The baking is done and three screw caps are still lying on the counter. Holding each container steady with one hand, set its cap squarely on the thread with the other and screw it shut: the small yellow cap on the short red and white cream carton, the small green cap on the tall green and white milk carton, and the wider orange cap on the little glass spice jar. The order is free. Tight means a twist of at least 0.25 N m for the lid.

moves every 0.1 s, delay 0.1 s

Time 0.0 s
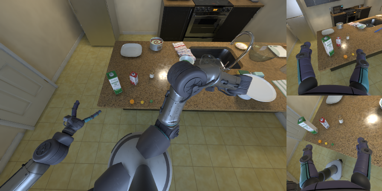C560 R562597330454562564589527537083t500450596i508549597m492549597e529555297 L439596291527522594592523468083t500550596i508451597m492451597e407580200

hold
R500502504t500504500i500496500m500496500 L500504503499501499500t500496500i500504500m500504500
R499505511500501499500t500507500i500493500m500493500 L499510508497503499500t500493500i500507500m500507500
R497511522500502498500t500510500i500490500m500490500 L497520517495505497500t500490500i500510500m500510500
R495518534500503497500t500511500i500490500m500490500 L495531526494507495500t500494501i500504501m500504501
R492522542500503496500t500509500 L496540531495509493500t500479501i500516502m500516502
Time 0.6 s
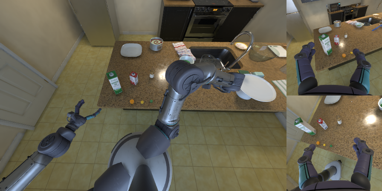C560 R561601339458563565590525535068t500460596i508539597m492539597e527557302 L438604298535526590590516461070t500541596i508459597m492459597e405582208

R490524545500504496500t500509501i500492501m500492501e490515525 L498544532496509492500t500501500i500501500m500501500
R489526544500504496500t500495500i500500499m500500499e489517526 L500546531498507492500t500501499i500501499m500501499
R487526544500504496500t500496499i500498499m500498499e489517523 L502547529501505492500t500496499i500505499m500505499
R485527543500504496500t500499499e488517521 L503549527503502492500t500474496i500520498m500520498
R483527542500504496500t500504499i500499500m500499500e487519520 L504551525504500492500t500500499i500500499m500500499
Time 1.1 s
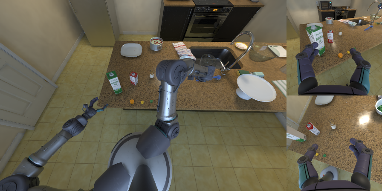C560 R555616363467566567594518528061t500462596i508534597m492534597e521566315 L439629314548521585587503450048t500529597i508470598m492470598e400607227

R481528541500504496500t500516500i500488500m500488500e487520518 L506552523505497492500t500510499i500492499m500492499
R479528540500504496500t500528495i500478497m500478497e486522517 L507552521506494493500
R477529538500504496500t500499500i500501500m500501500e485523516 L508553517506492495500
R476530537500504496500e486525516 L509555512505490497500
R475531535500504496500i500513501m500513501e486526514 L510554508504487498500
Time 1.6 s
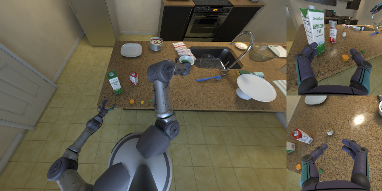C560 R543632385478569569597511521042t500473596i508527597m492527597e514578324 L443657325540507591592498460064t500538596i508463597m492463597e412643233

R474532533500503496500e486529513 L511552505503486500500
R473533530500503496500e486531511 L510543501502488501500
R471535528500504496500 L507530499501491501500
R471535524500504496500 L504517499500495500500
R473535520500503496500 L502506500500498500500
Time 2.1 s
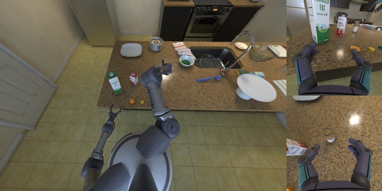C560 R529650401488571570599503514055t500466596i508533597m492533597e507595330 L446676326522503598598500478065t500539596i508462597m492462597e431661231

R478529515500503497500 L501501500
R485521509500502498500
R492511504
R497504501
hold
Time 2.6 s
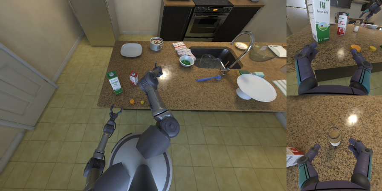C560 R521660406492571570599500511055t500466596i508533597m492533597e505604331 L447677327521503598598500479065t500539596i508462597m492462597e432661231

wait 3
R501499500
hold
hold
Rt500502500
R500502503t500503500i500499500m500499500
R499506507t500510499i500493500m500493500
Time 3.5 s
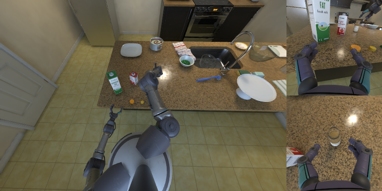C560 R522660406492571570599500511055t500467596i508533597m492533597e506604331 L447677327521503598598500479065t500539596i508462597m492462597e432661231

R498511512t500501500i500499500m500499500
R499515516t500505500i500495500m500495500
R499515516t500497500i500501500m500501500
R499512513
R499508509
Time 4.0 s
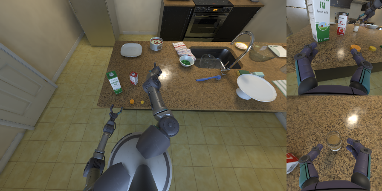C560 R521667413492571570599500511046t500471596i508529597m492529597e513617333 L447677327521503598598500479065t500539596i508462597m492462597e432661231

R499505505
hold
hold
hold
Rt500504500i500497500m500497500
Rt500505500i500495500m500495500
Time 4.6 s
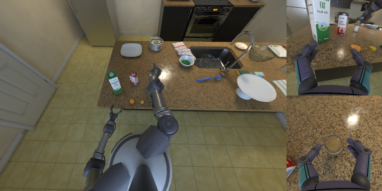C560 R520669415492571570599500511049t500470596i508530597m492530597e516620333 L447677327521503598598500479065t500539596i508462597m492462597e432661231

hold
Rt500505500i500495500m500495500
Rt500505500i500495500m500495500
Rt500505500i500495500m500495500
Rt500505500i500495500m500495500
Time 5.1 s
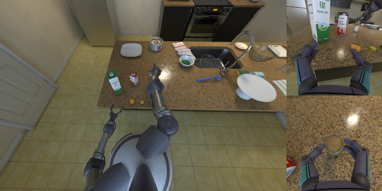C560 R520669415492571570599500511034t500477596i508523597m492523597e516620333 L447677327521503598598500479065t500539596i508462597m492462597e432661231

Rt500505500i500495500m500495500
Rt500505500i500495500m500495500
Rt500499500i500499500m500495500
Rt500504499i500497499m500497499
Rt500511497i500492498m500493498
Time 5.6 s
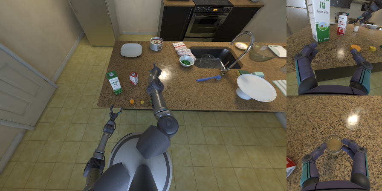C560 R520669415492571570599500511029t500479596i508520597m492518597e516620333 L447677327521503598598500479065t500539596i508462597m492462597e432661231

Rt500518494i500488497m500490497
Rt500519493i500487496m500488496
Ri500486496m500487496
Ri500485496
hold
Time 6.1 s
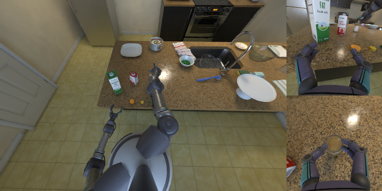C560 R520669415492571570599500511026t500481596i508519597m492518597e516620333 L447677327521503598598500479065t500539596i508462597m492462597e432661231

hold
R500497500
R500494499
R497491497500502500500
R493490493500503500500
R486490486501505500500
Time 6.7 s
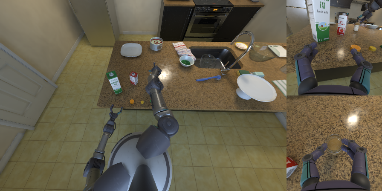C560 R519666414493571570600500510026t500481596i508519597m492518597e511615333 L447677327521503598598500479065t500539596i508462597m492462597e432661231

R479491479500507500500e462475489
R471494471500510500500e455478482
R466497465500512500500e454479475
R465499461500512500500e456483470
R464499461500512499500e463485470
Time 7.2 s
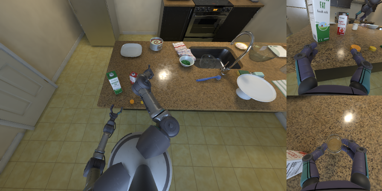C560 R505663400505571571600500493026t500481596i508519597m492518597e489604322 L447677327521503598598500479065t500539596i508462597m492462597e432661231

R464500461499511500500e475480474
R463500461500510500500
R463500461500509500500
R463499462500508500500
R463499462500507500500
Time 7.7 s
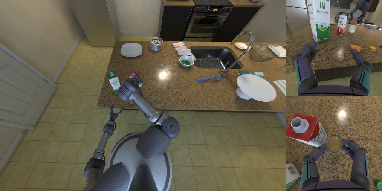C560 R486663379518570569597500474026t500481596i508519597m492518597e480592311 L447677327521503598598500479065t500539596i508462597m492462597e432661231

R463500462500507500500
R463500462499506500500e494494488
R463500462499505500500e497496494
R464500462500505500500e498500497
R465500463500504500500e497504497
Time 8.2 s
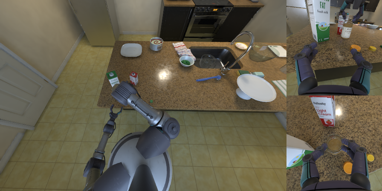C560 R465664359526571566593500463026t500481596i508519597m492518597e477590305 L447677327521503598598500479065t500539596i508462597m492462597e432661231

R468501467500502500500e496508499
R473503472500502500500e495511499
R481506480e495513500
R488508487e497513503
R494508493
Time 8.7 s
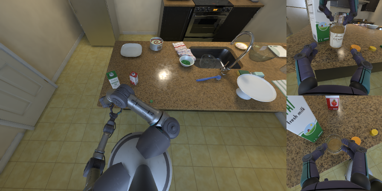C560 R451666344529571565592500460026t500481596i508519597m492518597e475595305 L447677327521503598598500479065t500539596i508462597m492462597e432661231

R498508497
R500506500
R500504500
hold
hold
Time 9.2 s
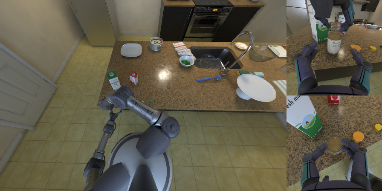C560 R450669343529571565592500460026t500481596i508519597m492518597e474598305 L447677327521503598598500479065t500539596i508462597m492462597e432661231

hold
Rt500513496i500488497m500490497
Rt500504499i500496499m500497499
Rt500499500i500501500m500501500
hold
Ri500501500m500501500
Rt500499500i500501500m500501500
Rt500497500i500503500m500503500
Rt500493500i500506500m500507500
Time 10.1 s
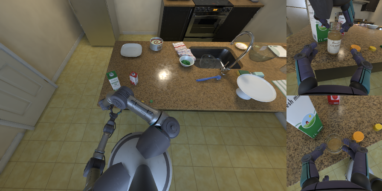C560 R450669343529571565592500460031t500478596i508522597m492520597e474598305 L447677327521503598598500479065t500539596i508462597m492462597e432661231

Rt500491500i500509500m500510500
Rt500489500i500511500m500512500
hold
hold
hold
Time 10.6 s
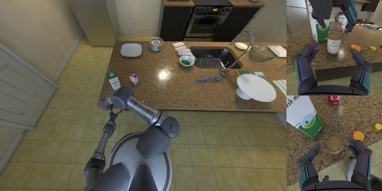C560 R450669343529571565592500460056t500466596i508534597m492533597e474598305 L447677327521503598598500479065t500539596i508462597m492462597e432661231

hold
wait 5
R499496497
R497491492
R496482488498499500500
R497475486495497499500
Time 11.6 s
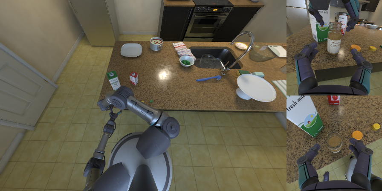C560 R449665340528572564592499460057t500466596i508534597m492533597e475594304 L447677327521503598598500479065t500539596i508462597m492462597e432661231

R505469491489493498500
R515467497483488497500
R527474505479484497500
R536486511476481498500
R538504512475479500500
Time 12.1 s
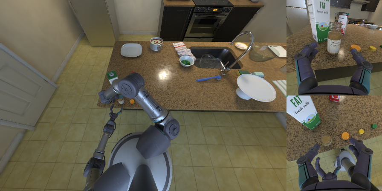C560 R459652339519588543598486486057t500466596i508534597m492533597e493578313 L447677327521503598598500479065t500539596i508462597m492462597e432661231

R536520511475478501500
R529532510477477503500
R522539508478478504500
R515540506482481504500
R509536504487486504500
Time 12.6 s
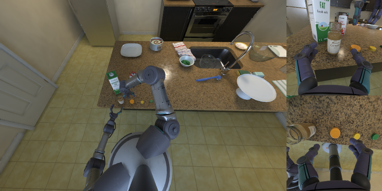C560 R472669343503600507595495530057t500466596i508534597m492533597e513590330 L447677326521503598598500479065t500539596i508462597m492462597e432661231

R505526502493491502500
R502515500497496501500
R500507500
hold
hold
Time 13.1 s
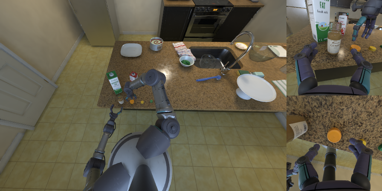C560 R474677344500600501593500538057t500466596i508534597m492533597e514597332 L447677327521503598598500479065t500539596i508462597m492462597e432661231

R500499499
hold
R500500500t500503500i500499500m500498500
R500506500t500502500i500501500m500499500 L501500505
R500513500t500507500i500496500m500496500 L503501512
R501520500499499500500t500501500i500499500m500498500 L505503521
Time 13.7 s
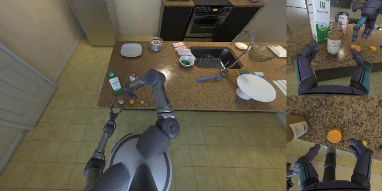C560 R474679344500600501593500538054t500468596i508534597m492533597e513599332 L447677328521503598598500479065t500539596i508462597m492462597e433660234

R501523500t500501500i500496500m500498500 L506504527
R500518500500500500500t500504500i500496500m500495500 L506503526
R500511500t500498500i500499500m500499500 L505503522
R500505500t500501500i500498500m500498500 L503502514
Rt500498500i500501500m500502500 L502501508
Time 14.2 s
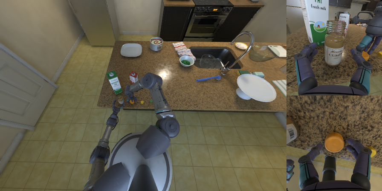C560 R474688344500600500593500538048t500471596i508530597m492529597e510605332 L450679341521503598598500479065t500539596i508462597m492462597e441654249

Rt500499500
hold
hold
Rt500503500i500497500m500496500 Lt500496500i500504500m500504500
Rt500505500i500496500m500495500 Lt500494500i500505500m500505500
Ri500496500m500495500 Lt500495500i500506500m500506500
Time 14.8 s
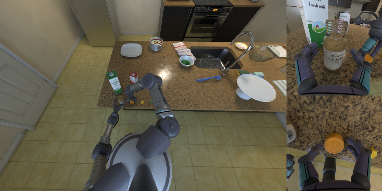C560 R474688344500600500592500538046t500471596i508529597m492528597e510605333 L450679342521503598598500479060t500536596i508465597m492465597e441653250

Rt500504500i500495500m500495500 Li500506500m500506500
Rt500505500i500495500m500495500 Li500505500m500505500
Rt500505500i500495500m500495500 Lt500499500i500505500m500505500
Rt500505500i500495500m500495500 Lt500498500i500505500m500505500
Rt500500499i500495500m500501500 Lt500496500i500505500m500505500
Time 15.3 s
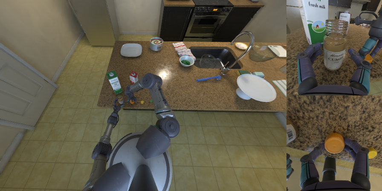C560 R474688344500600500593500538035t500477596i508523597m492522597e510605333 L450679342521503598598500479049t500533596i508472597m492472597e441653250

Rt500509498i500494499m500494499 Lt500496500i500505500m500505500
Rt500524491i500482495m500482495 Lt500496500i500505500m500505500
Rt500535480i500472488m500472488 Lt500496500i500505500m500505500
Rt500536476i500469485m500470486 Lt500496500i500505500m500505500
Ri500468484m500469485 Lt500498500i500502500m500505500
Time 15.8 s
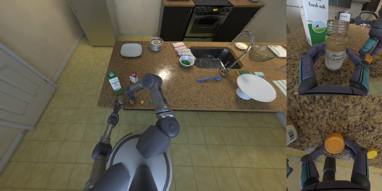C560 R474688344500600500593500538030t500480595i508522597m492521596e510605333 L450679342521503598598500479039t500528596i508478597m492478597e441653250

Rt500534478i500467484 Lt500484497i500511498m500510498
Lt500469489i500522493m500521493
Lt500461478i500530486m500529486
Lt500463479m500530486
Lt500463478i500532485m500532485
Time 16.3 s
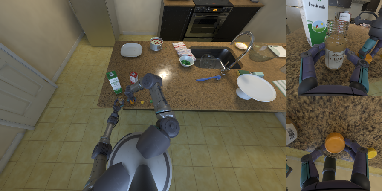C560 R474688344500600500593500538030t500480595i508522597m492521596e510605333 L450679342521503598598500479032t500523595i508479597m492480596e441653250

Lt500465479i500532484
Lt500482489i500520490m500520490
Lt500493501i500512496m500512496
Lt500517516i500487511m500487511
Lt500514514i500490510m500489510
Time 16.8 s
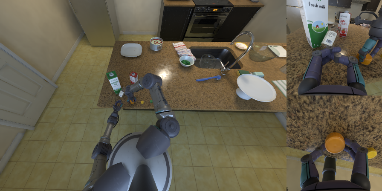C560 R474688344500600500593500538030t500480595i508522597m492521596e510605333 L450679342521503598598500479000t500494585i508505590m492505590e441653250

Lt500511511i500494507m500494507
Lt500506507
Lt500503504i500501500m500501500
Lt500504504i500500501m500501500
Lt500505504i500499500m500499500
